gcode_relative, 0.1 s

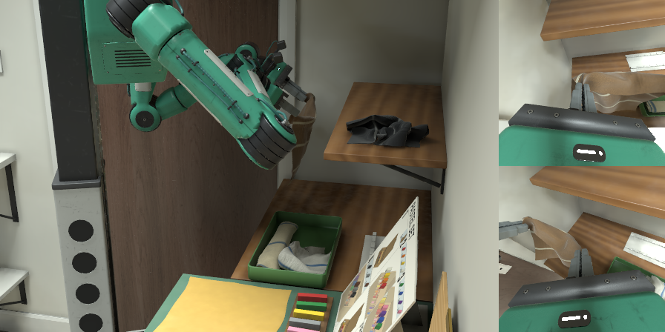R 469 9 1117, 75 23 -62, 29 -96 0, 2. L 532 186 1111, 77 -26 -59, -48 -84 -26, 3. Base. Camera 113 -1744 1629, 12 93 -35, 99 -13 -1

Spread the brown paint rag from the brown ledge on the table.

T1 G91 G1 X0.0 Y0.0 Z0.0 A0.0 B0.0 C0.0 S3.0
